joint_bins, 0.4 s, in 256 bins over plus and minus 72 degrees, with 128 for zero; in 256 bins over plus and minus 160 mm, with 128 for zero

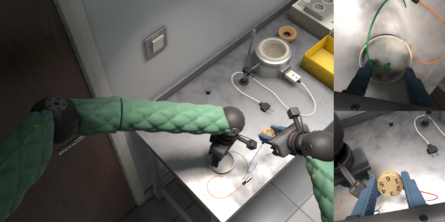R joints 0 39 -1 111 -120 64 153, 712 -398 190, 56 45 -70, 63 -77 1, 39. L joints 69 -4 -108 66 82 -73 -46, 691 -260 41, -12 8 -99, -85 51 14, 51. Torso joints 927. Camera 158 -187 1190, 52 9 -85, 8 -100 -6

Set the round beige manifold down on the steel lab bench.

128 128 128 128 128 128 128 68 133 128 132 128 139 116 124 138 128
